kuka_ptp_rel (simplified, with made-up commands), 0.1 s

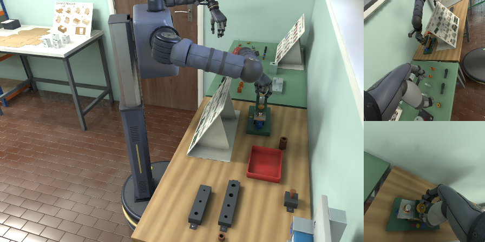R joints 77 23 -97 99 45 -99 122, 538 -97 933, 0 1 -100, 73 -68 -1, 19, tips 10 29 124, 24 63 125, 6 61 123, -9 41 58, -21 40 52. L joints 103 90 -98 103 123 -75 -60, 417 399 1094, 0 0 -100, -33 94 0, 57, tips 15 -11 124, 24 -82 125, 6 -83 126, -10 -40 66, -21 -40 59. Torso joints 760. Base. Camera -5 -1329 1672, 9 82 -56, 99 -13 -4

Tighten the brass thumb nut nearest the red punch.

R: PTP_REL {A1 -0.02, A2 0.10, A3 0.19, A4 0.15, A5 0.21, A6 -0.39, A7 0.42}
R: GRIP(4.1)
R: SET_thumb({thumb_x 1.3, thumb_y 0.2, thumb_z -0.1})
R: SET_middle({middle_x 0.3, middle_y 1.4, middle_z 0.2})
L: PTP_REL {A1 0.06, A2 0.04, A3 0.06, A4 0.23, A5 -0.09, A6 0.01, A7 0.22}
L: GRIP(56.4)
